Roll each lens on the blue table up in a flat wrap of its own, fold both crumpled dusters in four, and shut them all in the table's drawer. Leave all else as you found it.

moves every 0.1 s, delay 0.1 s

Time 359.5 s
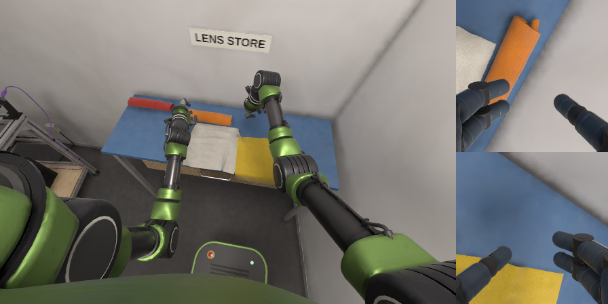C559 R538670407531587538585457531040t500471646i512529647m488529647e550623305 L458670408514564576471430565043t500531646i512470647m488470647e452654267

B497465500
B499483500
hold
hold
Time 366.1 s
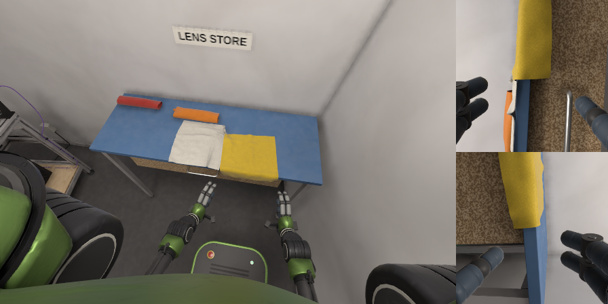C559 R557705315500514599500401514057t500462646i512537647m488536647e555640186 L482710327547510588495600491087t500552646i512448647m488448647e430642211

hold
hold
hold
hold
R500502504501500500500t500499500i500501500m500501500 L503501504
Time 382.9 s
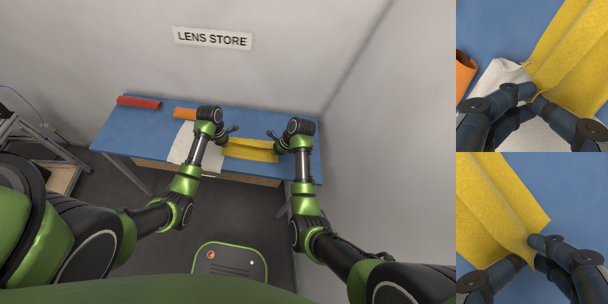C559 R558690371509585551561455565000t500495646i512504647m488504648e558649270 L494687382509585551535546418000t500504645i512496647m488500646e458648288

R497493478510497496500 L497492476511503500500
R497495479510497496500 L497493478511503501500
R498501485507497497500 L498499483
R498507492502498498500 L498506491502502501500
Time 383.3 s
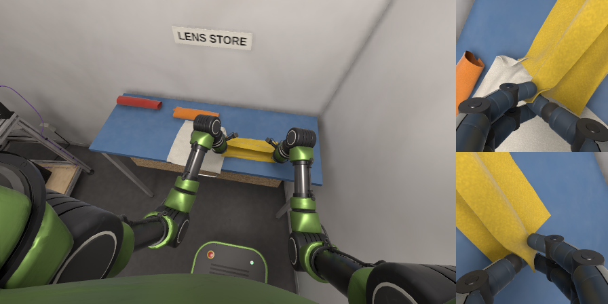C559 R557688365510579560557446562000t500495646i512504647m488504648e557652260 L494685375511579560532555423000t500504645i512496647m488500646e455652277

R500513500496499500500 L499513499496501501500
R501517505492501502500 L500518506491500501500
R502516511489502503500 L501517511489498501500
R502513514488503504500 L502515515488497501500
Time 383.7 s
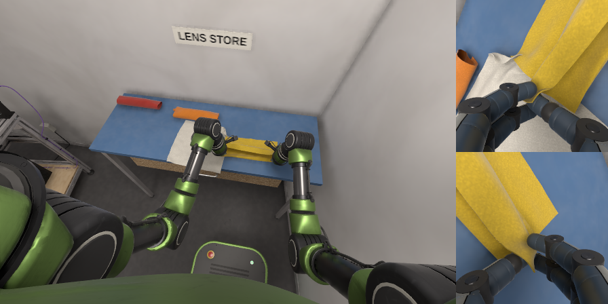C559 R557692365510581557557448564000t500495646i512504647m488504648e557652259 L493689375510581557531552421000t500504645i512496647m488500646e455652276

R502509516488503504500 L502512517488497501500
R502507517488503504500 L502510519487497500500
R503505518489503504500 L502509520488497500500
R503505518488504504500 L502508521487496500500
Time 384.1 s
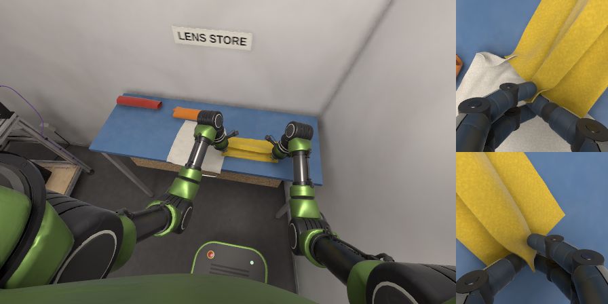C559 R558696370508588546561459568000t500495646i512504647m488504648e558649269 L494693380508588547533542415000t500504645i512496647m488500646e457649286

R503506519488504504500 L503508521487496501500
R503506519487504503500 L503508522487496501500
R503505519487503503500 L503508522487496501500
R503504518488503503500 L503507521488497501500
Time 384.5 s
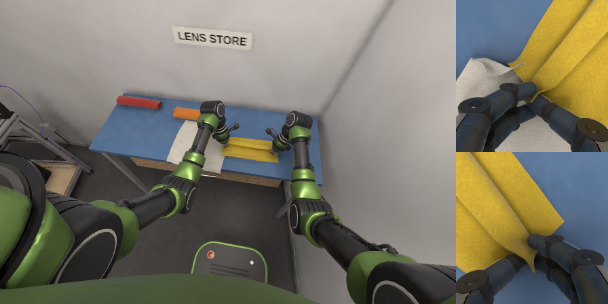C559 R558698376506594534565471570000t500495646i512504647m488504648e559643281 L495697387506594534537530412000t500504645i512496647m488500646e460643298

R503503515490503503500 L502505517490497501500
R502502511493502502500 L502503513492498501500
R501500506496501502500
hold
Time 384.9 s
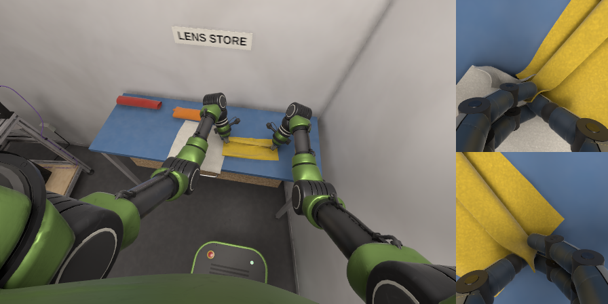C559 R559699380504597523568480571000t500495646i512504647m488504648e561636292 L496699392504597524539520410000t500504645i512496647m488500646e463635310

hold
hold
hold
hold
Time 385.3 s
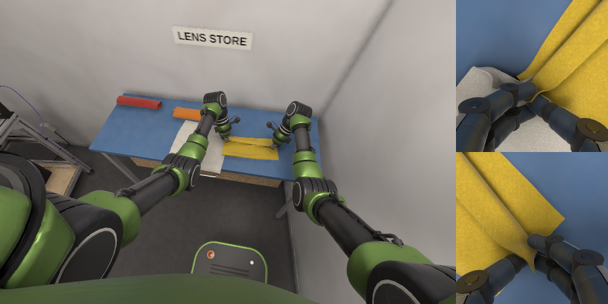C559 R559699381503597523568481571000t500495646i512504647m488504648e561634294 L496699393503597522539519410000t500504645i512496647m488500646e464633312

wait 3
R499496496503500499500 L499495496503501499500
R499492493506499498500 L498490492507501499500
R498486487511497496500 L498483486512503499500
R498481482515496495500 L497477481516504499500
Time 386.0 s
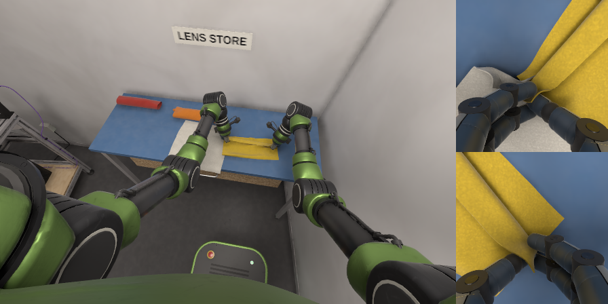C559 R559698380504597525568479571000t500495646i512504647m488504648e561636292 L496698392504597524539521410000t500504645i512496647m488500646e463635310

R497478477519496495500 L497475476519505499500
R497478475520495494500 L496475473521505499500
R497479473521494494500 L496477471521506499500
R497480472520493494500 L496478470521507499500
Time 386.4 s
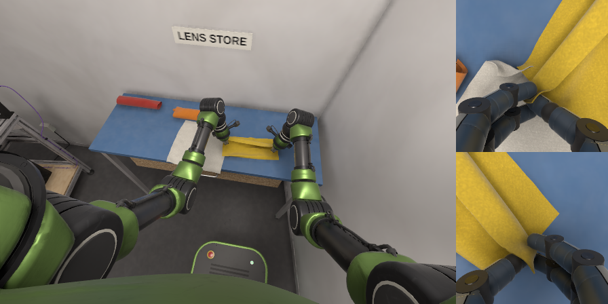C559 R559693375507591541563464568000t500495646i512504647m488504648e559645278 L495691387507591542535537414000t500504645i512496647m488500646e460644296

R497481471518491493500 L496480469519509500500
R497482470517490493500 L496482468518510500500
R498483468516489493500 L496484467517511501500
R498485467515489493500 L495486466517511501500
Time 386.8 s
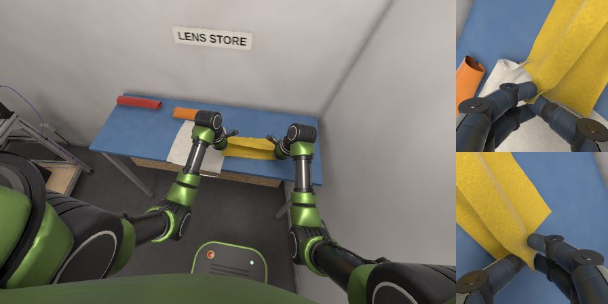C559 R558686368509580560554446564000t500495646i512504647m488504648e557652261 L494684378512580559528554421000t500504645i512496647m488500646e456651280

R498488465515489493500 L495489465517511502500
R497492465514489493500 L495493464516511502500
R497497464513490493500 L496498464514510502500
R497501464511492494500 L496502464512508502500
